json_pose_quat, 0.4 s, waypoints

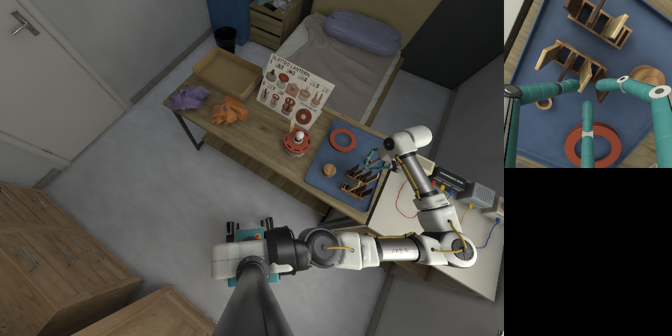R 362 -629 945, 0 1 -100, 57 82 1, 24, tips 0 -19 199, 16 9 199, -16 9 199. Base. Camera 73 -18 1831, 36 -3 -93, -10 -100 -1
{"arm": {"position": [0.362, -0.629, 0.945], "rotation": [0.001, -0.301, -0.954, -0.004], "gripper": 0.024, "thumb": [0.000, -0.019, 0.199], "index": [0.016, 0.009, 0.199], "middle": [-0.016, 0.009, 0.199]}, "base": [0.000, 0.000, 0.000]}

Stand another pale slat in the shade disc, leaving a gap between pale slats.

{"arm": {"position": [0.361, -0.630, 0.939], "rotation": [0.000, -0.302, -0.953, -0.002]}}
